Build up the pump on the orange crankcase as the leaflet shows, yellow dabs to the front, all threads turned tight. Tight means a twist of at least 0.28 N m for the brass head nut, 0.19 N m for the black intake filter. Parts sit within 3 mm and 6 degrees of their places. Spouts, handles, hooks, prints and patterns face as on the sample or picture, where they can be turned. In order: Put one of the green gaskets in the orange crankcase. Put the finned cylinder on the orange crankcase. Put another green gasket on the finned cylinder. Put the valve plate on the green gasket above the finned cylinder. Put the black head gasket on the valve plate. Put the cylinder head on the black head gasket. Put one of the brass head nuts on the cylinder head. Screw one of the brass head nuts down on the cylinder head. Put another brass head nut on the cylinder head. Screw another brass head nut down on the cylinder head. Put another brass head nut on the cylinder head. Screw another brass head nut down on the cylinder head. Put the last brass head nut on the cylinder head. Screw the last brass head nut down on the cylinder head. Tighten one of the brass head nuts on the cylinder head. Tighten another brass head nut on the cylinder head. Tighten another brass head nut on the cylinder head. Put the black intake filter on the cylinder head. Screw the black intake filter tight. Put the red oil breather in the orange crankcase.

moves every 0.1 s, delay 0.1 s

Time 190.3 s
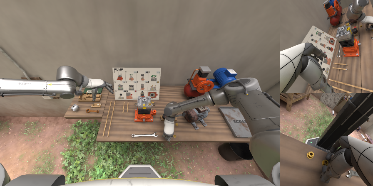C549 R551694315500600500475500403009t517533622i518569623m507546580r489544571e605578317 L441625353500600500421500439104t509510633i525389635m507387636r489387632e357542287 E500549

Rt501504501i501496501
Rt501504501i500496501
Rt501504500i500496500
Rt500502499i500498499
Rt500505498i500496498m500501498r500500498
Rt500507497i501493497m500500496r500500497
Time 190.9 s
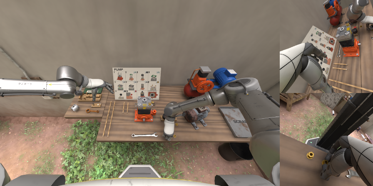C549 R551694315500600500475500403003t517537623i519565624m507547580r489544571e605578317 L441625353500600500421500439104t509510633i525389635m507387636r489387632e357542287 E500549

Rt500507497i501493497r500500497
R501498499t500508497i501492497m500500497r500500497
R501493499t500508497m500500497r500500497
R500486499t500508498m500500497r500500497
R500478499500499500500t500508498m500500497r500500497
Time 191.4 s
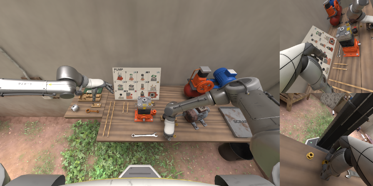C549 R551692314500600500475500403002t517537622i519565624m507547575r489544566e606577316 L441625353500600500421500439104t509510633i525389635m507387636r489387632e357541287 E500549

R500467499500498500500t500508498m500500497r500501497
R500455499500497500500t500508497m500500497r500501497e508467504
R499446501500496500500e508461504
R497443502499496500500t500508497m500501497r500501498e505461504
R493443505499496500500t500508497e501464504
